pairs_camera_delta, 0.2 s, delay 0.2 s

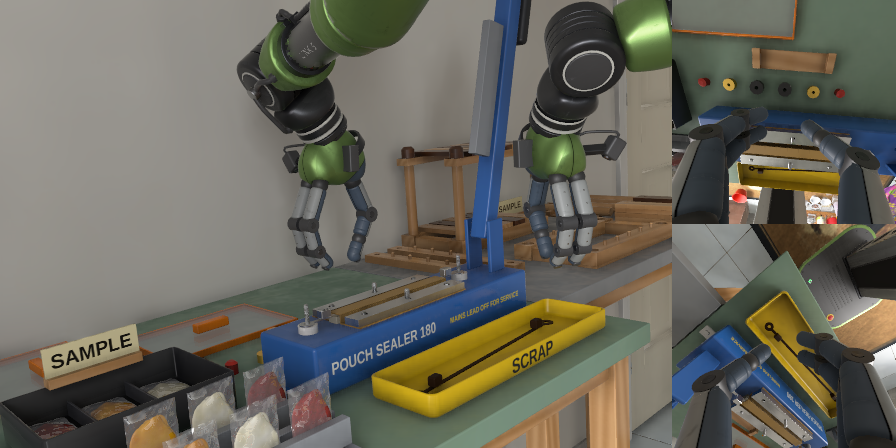R 259 30 823, 9 98 17, 20 15 -97, 28, tips 0 -23 145, 12 22 146, -12 22 146. L 1 36 868, 5 99 13, 77 -12 63, 37, tips 0 28 146, 12 -26 147, -12 -26 147. Base. Camera 292, -9 -98 -17

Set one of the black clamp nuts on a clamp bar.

R: grip=+1 thumb thumb_x=+0 thumb_y=+0 thumb_z=+0 index index_x=+0 index_y=+0 index_z=+0 middle middle_x=+0 middle_y=+0 middle_z=+0 | L: position x=-9 y=+3 z=+8 rotation rx=-2.5 ry=-18.5 rz=-1.9 grip=-2 thumb thumb_x=+0 thumb_y=-1 thumb_z=+0 index index_x=+0 index_y=+1 index_z=+0 middle middle_x=+0 middle_y=+0 middle_z=+0 | base forward=+0 left=+0 turn_left=+0.0
